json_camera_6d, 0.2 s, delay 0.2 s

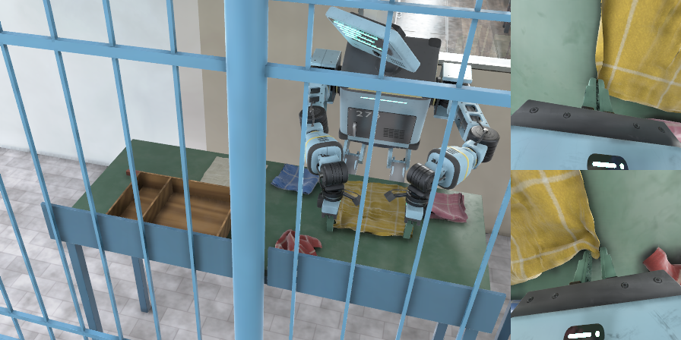R 245 180 1757, 3 82 58, -27 56 -78, 16. L 481 202 1711, -8 86 50, 27 -46 84, 2. Base. Camera 1170, 0 -82 -58
{"right": {"position": [0.245, 0.180, 1.757], "rotation": [0.963, 0.134, -0.233, -0.267, 0.564, -0.782], "gripper": 0.016}, "left": {"position": [0.481, 0.202, 1.711], "rotation": [-0.959, -0.206, 0.193, 0.270, -0.464, 0.844], "gripper": 0.002}, "base": [0.000, 0.000, 0.000]}

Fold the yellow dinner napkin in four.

{"right": {"position": [0.246, 0.178, 1.763], "rotation": [0.963, 0.127, -0.237, -0.266, 0.571, -0.777], "gripper": 0.006}, "left": {"position": [0.481, 0.202, 1.711], "rotation": [-0.959, -0.206, 0.194, 0.270, -0.464, 0.844], "gripper": 0.000}, "base": [0.000, 0.000, 0.000]}
